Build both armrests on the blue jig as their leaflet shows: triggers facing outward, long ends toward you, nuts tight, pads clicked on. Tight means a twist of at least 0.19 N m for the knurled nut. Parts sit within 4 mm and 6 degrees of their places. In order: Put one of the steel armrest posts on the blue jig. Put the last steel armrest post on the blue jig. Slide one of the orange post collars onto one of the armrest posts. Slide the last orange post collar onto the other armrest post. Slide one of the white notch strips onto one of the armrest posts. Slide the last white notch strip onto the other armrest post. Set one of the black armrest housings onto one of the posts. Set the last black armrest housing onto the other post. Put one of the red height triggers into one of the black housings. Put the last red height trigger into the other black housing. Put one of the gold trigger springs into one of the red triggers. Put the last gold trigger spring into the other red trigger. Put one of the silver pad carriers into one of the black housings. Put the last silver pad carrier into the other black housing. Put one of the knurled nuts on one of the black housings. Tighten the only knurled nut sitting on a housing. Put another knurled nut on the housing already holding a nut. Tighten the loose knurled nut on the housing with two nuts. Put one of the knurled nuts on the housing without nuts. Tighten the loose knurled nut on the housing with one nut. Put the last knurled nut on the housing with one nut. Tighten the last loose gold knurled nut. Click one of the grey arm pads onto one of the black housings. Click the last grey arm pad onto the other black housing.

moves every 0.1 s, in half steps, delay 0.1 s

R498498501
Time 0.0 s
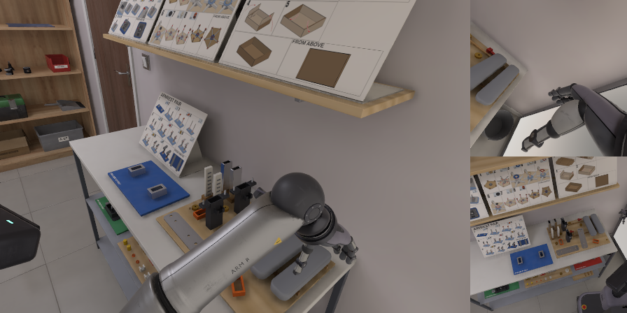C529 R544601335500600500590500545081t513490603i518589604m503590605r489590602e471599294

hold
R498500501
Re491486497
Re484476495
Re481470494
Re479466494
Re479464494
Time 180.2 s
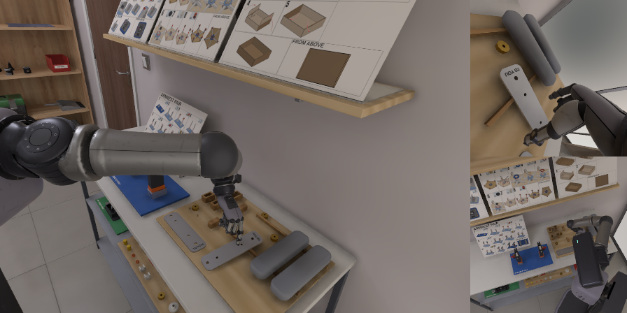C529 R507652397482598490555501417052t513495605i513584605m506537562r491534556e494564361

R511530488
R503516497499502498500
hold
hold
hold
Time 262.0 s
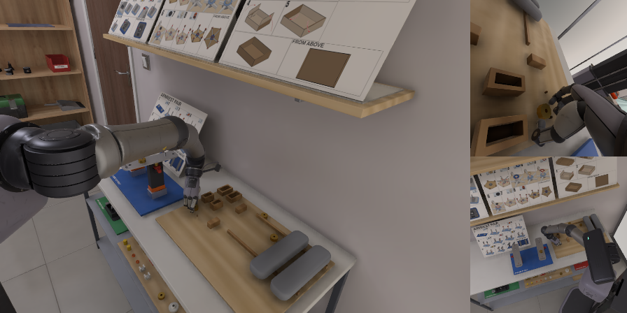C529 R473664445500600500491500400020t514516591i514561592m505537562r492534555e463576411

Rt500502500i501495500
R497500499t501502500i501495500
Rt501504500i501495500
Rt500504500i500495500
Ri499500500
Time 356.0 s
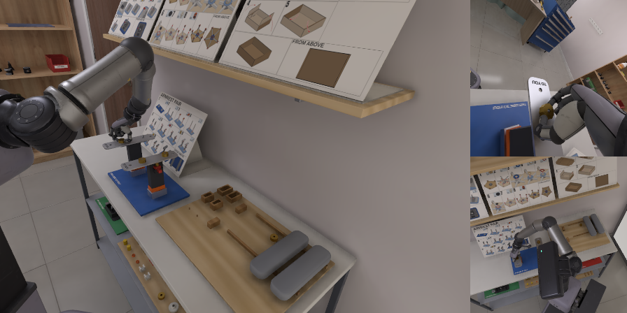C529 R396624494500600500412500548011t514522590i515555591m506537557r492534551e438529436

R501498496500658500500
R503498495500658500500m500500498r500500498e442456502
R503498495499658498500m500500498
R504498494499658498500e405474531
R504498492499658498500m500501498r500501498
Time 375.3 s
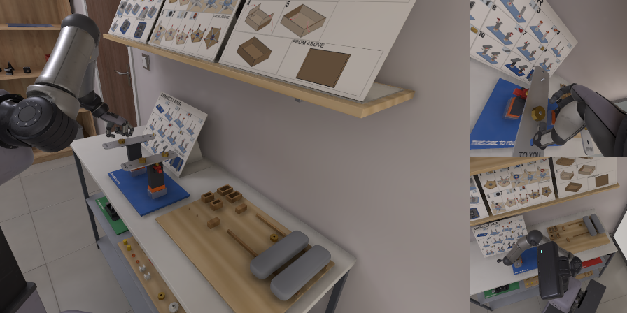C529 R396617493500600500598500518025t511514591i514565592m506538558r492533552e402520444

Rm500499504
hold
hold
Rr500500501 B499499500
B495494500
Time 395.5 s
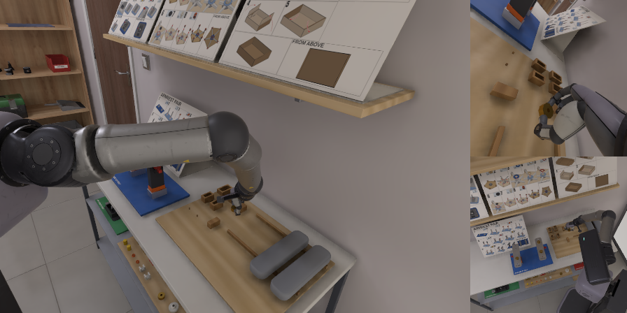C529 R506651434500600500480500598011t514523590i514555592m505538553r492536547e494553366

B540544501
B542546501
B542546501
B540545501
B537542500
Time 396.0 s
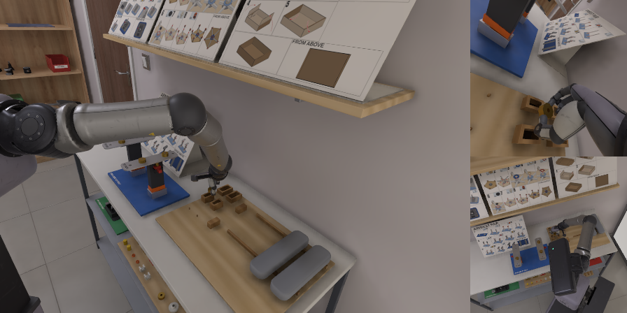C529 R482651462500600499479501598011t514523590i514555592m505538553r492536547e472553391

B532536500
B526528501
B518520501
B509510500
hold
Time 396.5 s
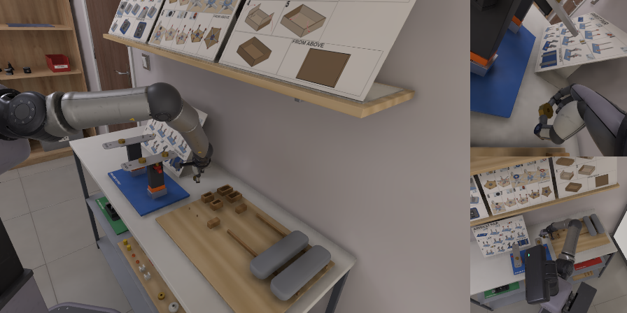C529 R471652475500600499479501598011t514523590i514555592m505538553r492536547e460553405

hold
hold
hold
hold
hold
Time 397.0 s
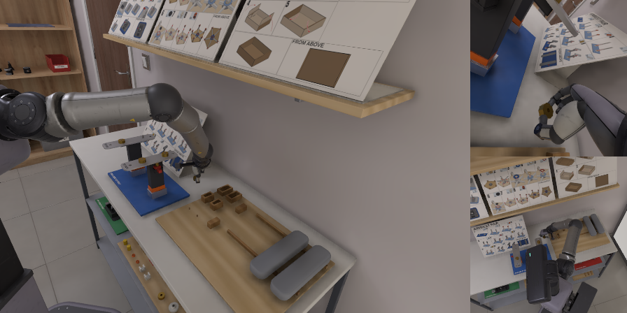C529 R472651474500600500479500598011t514523590i514555592m505538553r492536547e461553405

hold
R496496501
R482484508500498500500
R465468520500492500500
R446440535500480500500
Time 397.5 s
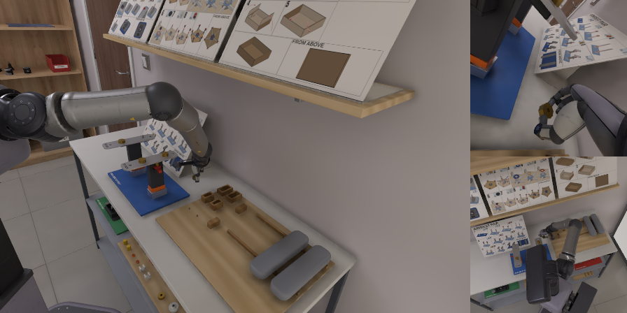C529 R470650475500600500478500598011t514523590i514555592m505538553r492536547e460551406

R433414545500466500500
R423392553500452500500
R417382555500440500500
R413382556500430500500
R405388557500424500500
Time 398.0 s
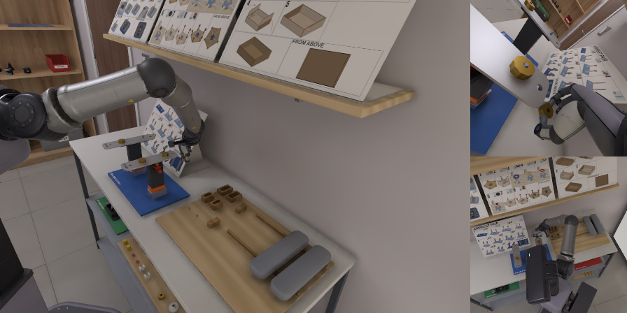C529 R454628486500600500444500583011t514523590i514555592m505538553r492536547e455538413

R395406558500422500500
R383424560498420501500
R373444563500422500500
R365460563500422500500
R364474562500426500500
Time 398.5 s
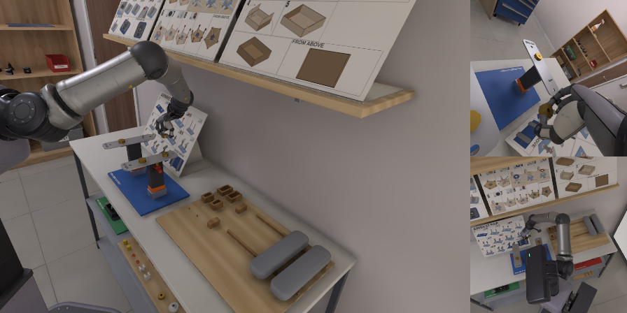C529 R434616498501600500412501547011t514523590i514555592m505538553r492536547e448533427

R370484560500430500500
R390496549501442502500
R416506538501456502500
R448516521501474502500i501492496r500501500
R474522511
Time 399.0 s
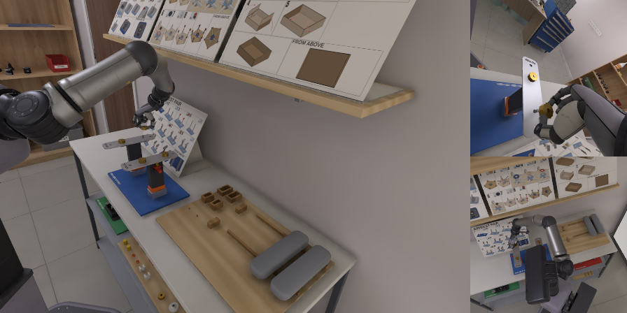C529 R413616507501600500400501510011t514523591i514555592m505538553r492536547e438536443

R491520503
R496512499500498500500
hold
R497500499
hold
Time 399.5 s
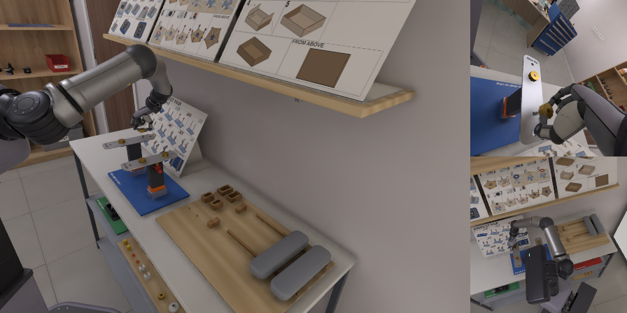C529 R413618508500600500400500508011t514523591i514555592m505538553r492537547e437538445

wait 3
R499498498
hold
hold
R499502496
R499506496
R499510496
R499512496
R499512496
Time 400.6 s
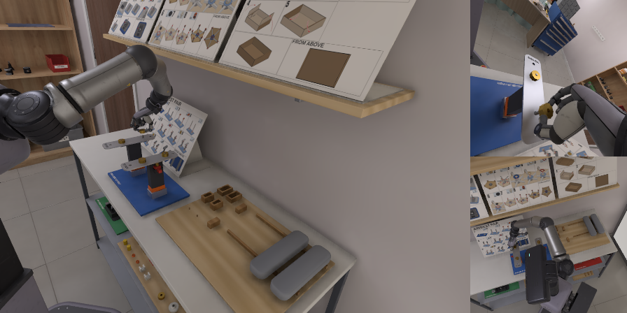C529 R413619507500600500400500509011t514523591i514555592m505538553r492537547e438538445

R499510496
hold
R497504497
R497506499
R497508499
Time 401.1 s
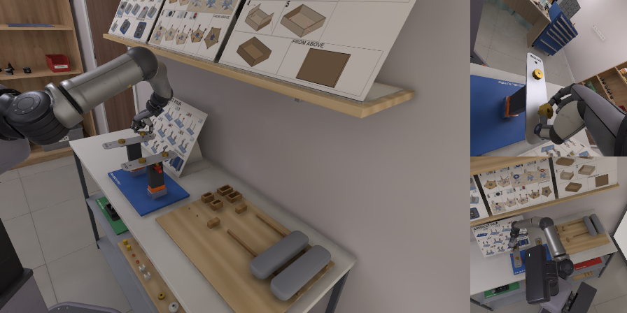C529 R413621507500600500400500509011t514523591i514555592m505538553r492537547e438539445

R497508499
R497508499
R499510498
R499510498
R499510498
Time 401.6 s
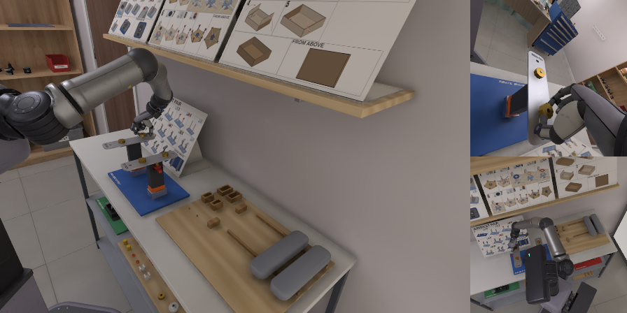C529 R413623507500600500400500508011t514523590i514555592m505538553r492537547e438540446

hold
hold
hold
R499500498500510500500t499505498i502491496
R499500498500526500500t499506498i502490496e506484485
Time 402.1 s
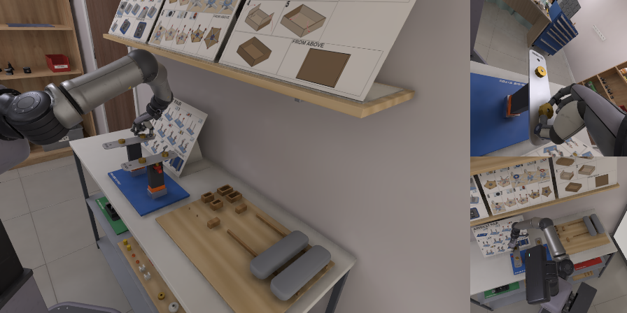C529 R413624507500600500400500509011t514522591i515555591m505538553r492537547e438541446

R501498497502566499500
R499498498500606500500
R499498496500636500500
R501498496501652502500
R501498496501658502500
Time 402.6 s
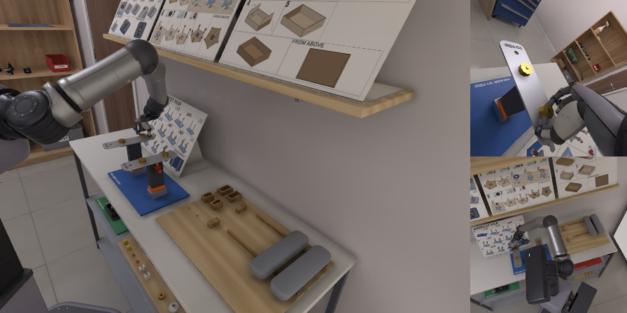C529 R413624507500600500428500570011t512522591i515555591m505538553r492537547e439531438

R501500496501660502500
R501500496500660500500e395432533
R502500493499660498500
R504500492499656496500t502507497e342458558
R502500493499652496500e344476558
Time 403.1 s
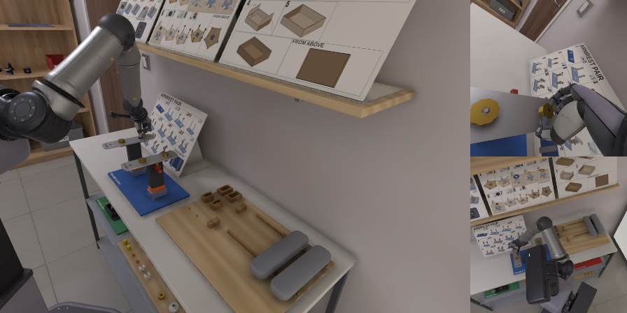C529 R413624507499600500528501596011t512522591i515554592m505538553r492537547e419518444

R501498496501652497500e386504550
R496500495501654497500
R496500493500658500500
R491500492499658503500
R489500493497660503500
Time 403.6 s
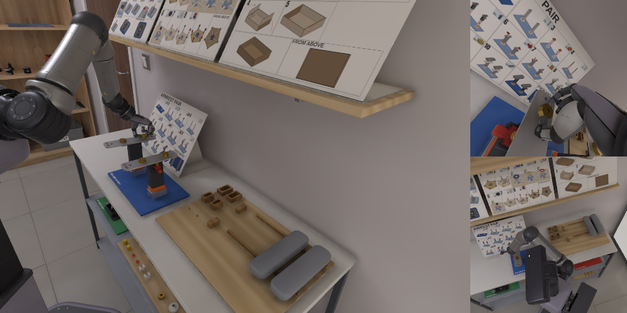C529 R415624507501600502597499523011t513522591i515554592m505538553r492537547e403522454

R488500496497658503500
R489500497499660503500
R489500497499658503500
R487500500501658504500e535592535
R490500501501656504500t502507497e552592525
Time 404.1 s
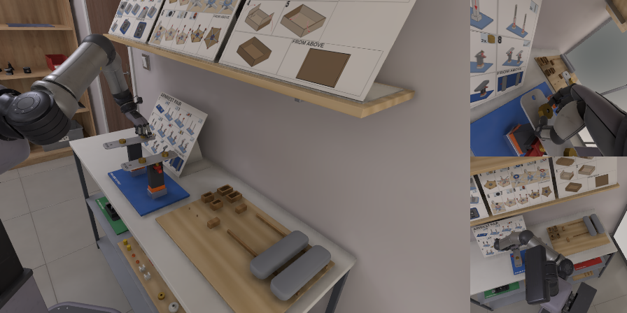C529 R413624506501600501565500424011t513522591i515554592m505538553r492537547e404538462

R496500501499620503500e549574513
R500502500499574503500
R500500500
hold
hold
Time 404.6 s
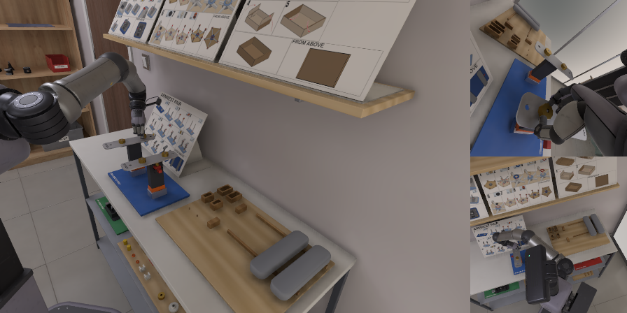C529 R413624506500600500518500402011t514522591i515554592m505538553r492537547e411547464

hold
R498500501502486499500t501506498i501493497
R498500501502464499500t500503499i500497499
R499500498502424499500t500499500i500501500
R499500498499388498500t499498500i500502500
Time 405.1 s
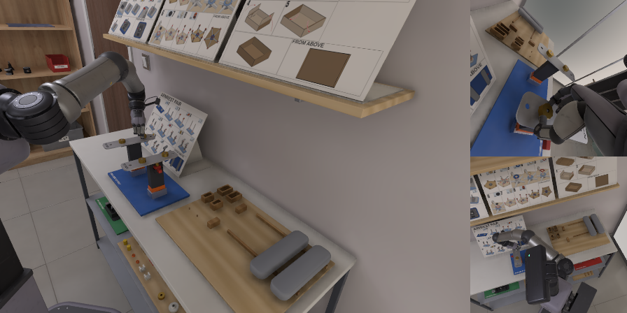C529 R413624506500600501534501406012t515522591i515555592m505538553r492537547e410545464

R499500498499362498500t499496500i500503500
R499498498499350498500t499495501i500504500e488422470
R499496498499344498500t499496500
R499496496499342498500t500499500i500503500m500499503r500499502
R499496496499342498500t500501499i499502500m500499506r500498505
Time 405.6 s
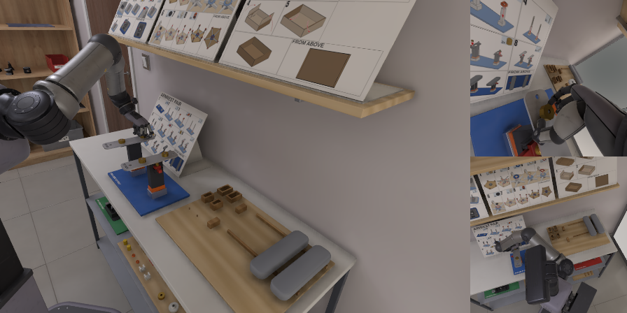C529 R414624506500600501597500477020t513516591i515560592m505537554r492536547e409531458

R497498497499342498500m500499506r500498506
R497498497497342499500m500500505r500498505
R495498497498342501500m500500503r500499504
R495498497498342501500m500500502r500500502
R495500497498344501500
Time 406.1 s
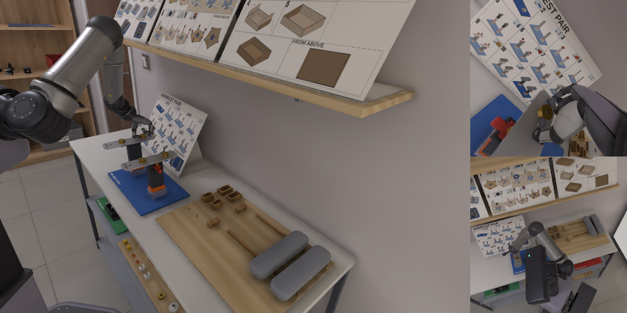C529 R414624507500600500566499575019t514517591i514561592m505536561r492534554e418520447

R494500496500344500500m500500501
R495500497500344500500r500500501
R497500499502342499500
R501500497501342497500
R503502497501342497500e547556501
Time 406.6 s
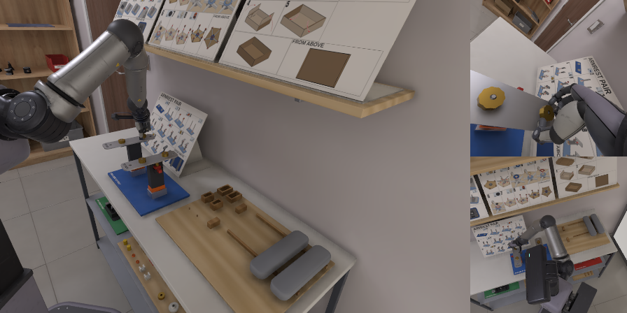C529 R412624507500600500465500594019t514517591i514561592m505536562r492534555e434525438

R506500498501344497500
R504500499499344498500
R504498499500352500500
R503498497498392501500
R501498496498438501500
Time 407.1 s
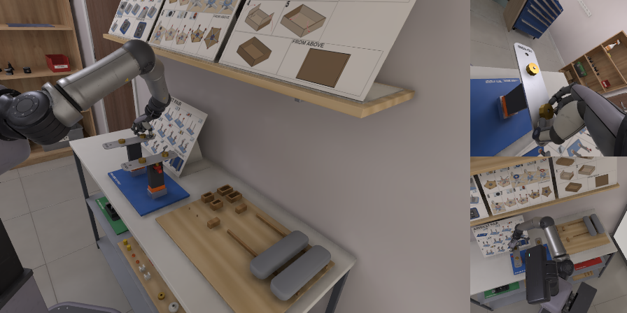C529 R413624507500600501402500520019t514517591i514561592m505536562r492534555e436537445

hold
hold
hold
hold
R498498501500504500500t501505500i501496500
R496498499500506500500i501495500
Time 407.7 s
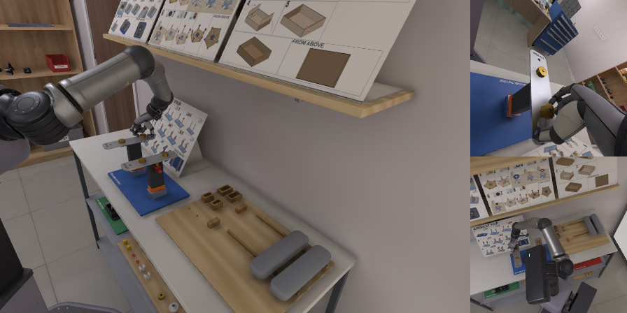C529 R413624507500600500400500509019t514518591i514561592m505536562r492534555e435538447

R496498499500510500500i501495500
R497498499500512500500t500502500i500495500
R497498499500516500500t500499500i500499500
R499498498500526500500t500501498i500497498r500500499
R499498498500562500500t500504498i501494497m500500498r500500497
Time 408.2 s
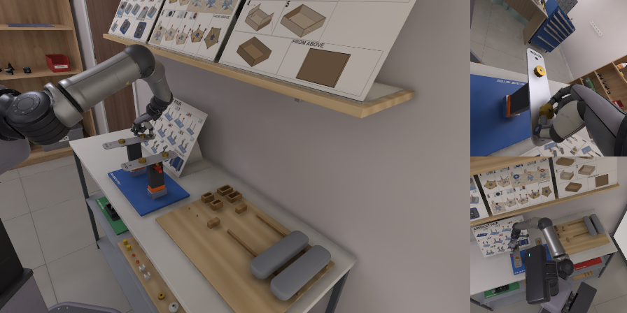C529 R413624507500600500401500516013t514521591i514556592m505536562r492534555e436537446

R500498500500602500500t500507497i501493496m500500497
R499498498500634500500t501506498
R499496498501650502500t501507498i501492497m500500497r500500498
R501496496501656502500t501507498r500500498
R501496496500658500500m500500497r500500498e451444499
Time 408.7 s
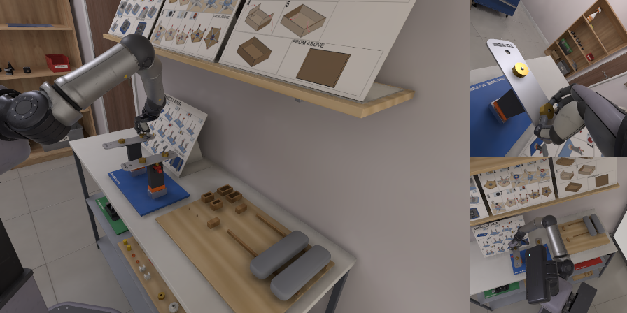C529 R413624507499600500448500585011t514523590i514555591m505537558r492534551e436527438

R503498495500658500500r500500498e431452521
R504500492499658498500
R504500492499658498500m500500498r500500498e391470553
R500498494499656498500
R498498494499656498500e397504559
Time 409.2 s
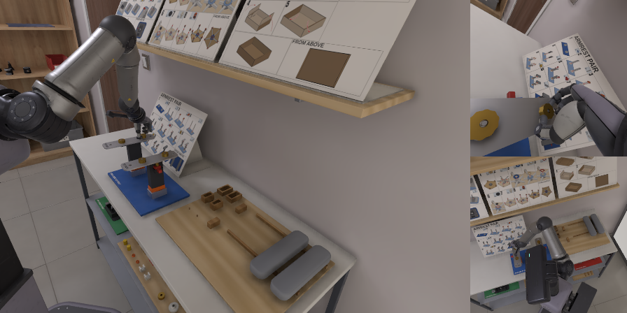C529 R414624507499600500541500591011t514522591i515555592m505537555r492534549e419519445

R496498495499656498500m500501498r500501499
R494498496497658499500
R492500494498658501500
R488500496499658503500
R486500496499656503500r500501499
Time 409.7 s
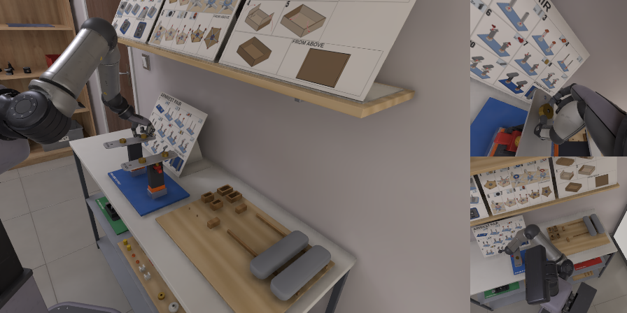C529 R414624506501600501600499507011t514522591i514555592m505538553r492535548e408527456

R487500498499656503500
R489500499499656503500
R492500501499658503500
R492500503499648503500
R494500502501608502500
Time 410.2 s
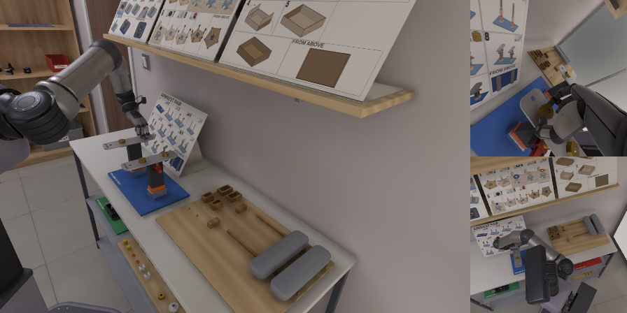C529 R413624506500600500554500416011t514522591i515555592m505538553r492536547e408543463

R496500499500562500500e518534504
hold
hold
hold
hold
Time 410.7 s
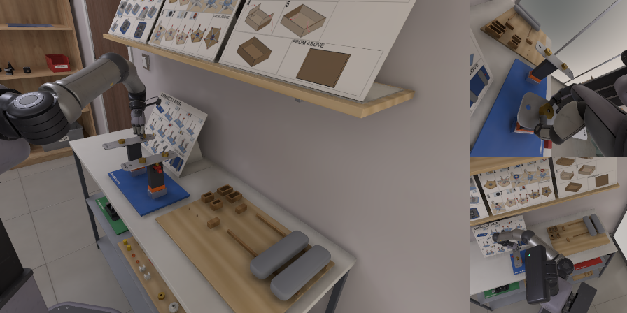C529 R413624506500600500519500402011t515522591i515555592m505538553r492536547e411547464

R497498499500484500500t500505498i501494498
R497498499500464500500t500502499i500498499
R497498499500424500500t500499500i500501500
R499498498500388500500t499498500i500502500
R499498496500362500500t499496500i500503500
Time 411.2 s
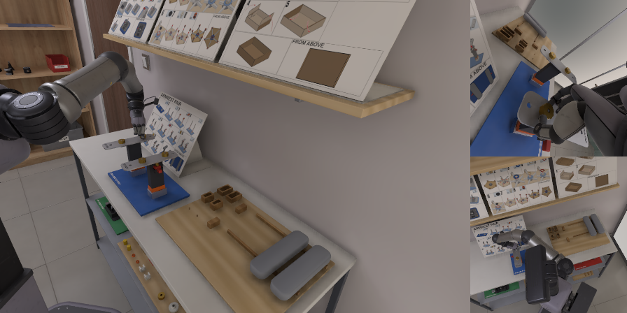C529 R413624506500600500542500409012t515522591i514556592m505538553r492536547e409543463

R499496496500350500500t499496500i500504500
R499496498500346500500t499496500
R499496498500344500500t499499500m500499504r500499503e513422456
R499498498500342500500m500499506r500499504
R497498497499342498500t500501500m500499506r500499504
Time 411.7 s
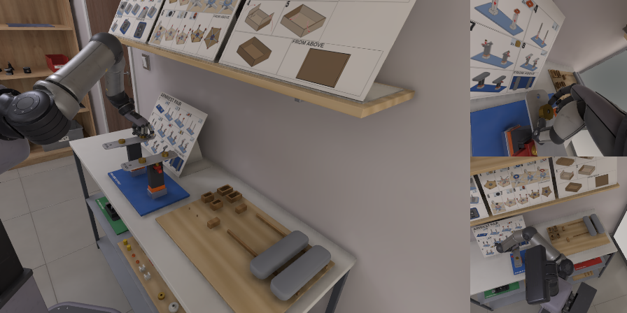C529 R414624507500600500599500489019t514517591i514560592m505537555r492535548e411528456

R497498497499344498500m500500505r500499505
R495498497500344500500r500499504
R495498497500344500500m500500502
R494500496500342500500
R494500496500342500500m500500501r500500501
